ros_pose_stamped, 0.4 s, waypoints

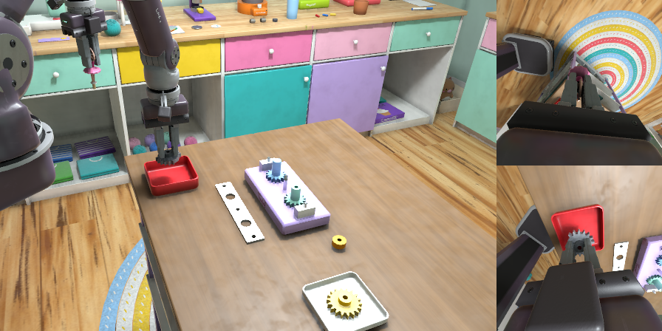R 451 -47 86, -1 0 -100, 85 -52 -1, 20. L 493 262 212, 0 0 -100, 100 0 0, 14. Base. Camera -119 -693 594, 68 50 -54, 61 -80 3
right_pose: {position: {x: 0.4509, y: -0.0465, z: 0.0863}, orientation: {x: -0.872, y: -0.490, z: 0.003, w: 0.002}}
right_gripper: {position: 0.0204}
left_pose: {position: {x: 0.4929, y: 0.2615, z: 0.2121}, orientation: {x: 0.708, y: 0.706, z: 0.000, w: 0.003}}
left_gripper: {position: 0.0145}
base: {forward: 0.0000, left: 0.0000, turn_left: 0.000}

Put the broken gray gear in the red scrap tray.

right_pose: {position: {x: 0.4533, y: -0.0490, z: 0.0508}, orientation: {x: -0.872, y: -0.490, z: 0.003, w: 0.002}}
right_gripper: {position: 0.0004}
left_pose: {position: {x: 0.4926, y: 0.2609, z: 0.2124}, orientation: {x: 0.708, y: 0.706, z: 0.001, w: 0.004}}
left_gripper: {position: 0.0093}
